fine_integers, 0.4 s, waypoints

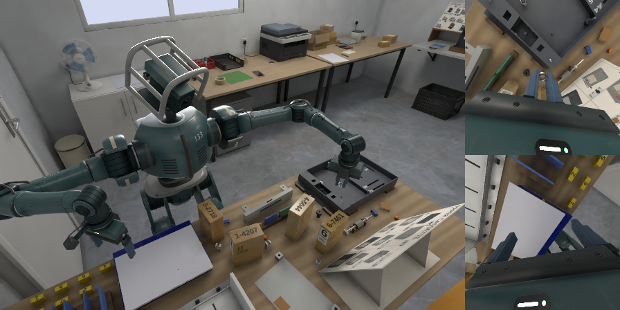R 295 -312 987, 0 0 -100, -76 -65 0, 110. L 436 514 956, -7 13 -99, 87 50 0, 15. Base. Camera 865 -221 1673, -69 39 -61, 51 86 -2
29539,-31237,98694,28547,-13098,-71,11000,43634,51411,95650,-15059,-26047,-1222,1504,0,0,0

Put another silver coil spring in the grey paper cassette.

29556,-31247,98731,28541,-13097,-64,11000,40234,60287,91487,-15055,-26042,-1227,1297,-23,10,0
